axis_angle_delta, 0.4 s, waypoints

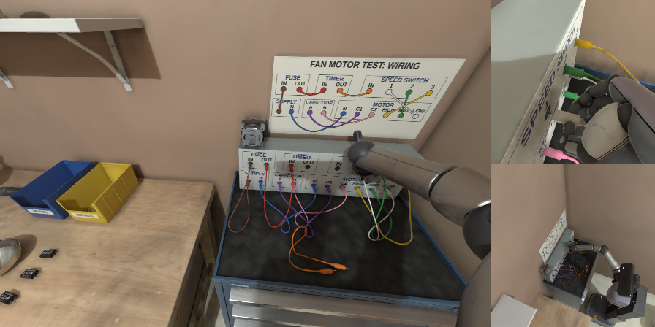R 664 -341 1095, 60 7 -79, -17 -96 -22, 1, tips 11 29 90, 16 47 92, 5 38 53, -8 37 47. Base. Head 6 38. Camera 135 6 1529, 79 8 -61, 10 -100 0

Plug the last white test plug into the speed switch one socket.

position: 0.5 0.0 0.0; rotation: -1.00 -0.07 0.00 11.6; gripper: 0.0; thumb: 0.5 1.4 -0.7; index: 0.3 -1.4 -0.9; middle: 0.0 0.0 0.0; ring: 0.0 0.0 0.0
base: 0.0 0.0 0.0
head: -0.1 0.0
